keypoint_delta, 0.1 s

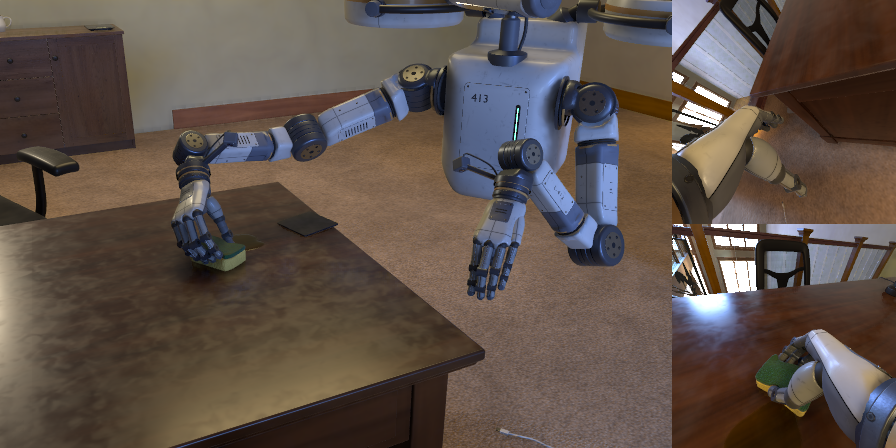R -211 525 1108, 49 83 -26, -30 -12 -95, 43, tips 16 16 125, 21 75 126, 4 73 126, -13 70 122, -27 69 109. L 263 549 1043, 0 100 0, 47 0 88, 96, tips 15 12 123, 21 -106 124, 4 -106 125, -13 -107 122, -28 -104 102. Camera 1286, 0 40 92, 100 0 0

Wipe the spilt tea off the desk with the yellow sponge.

R512506523496498485504502514t500505499i500498500m500498500r500498499l500500500 L500500500
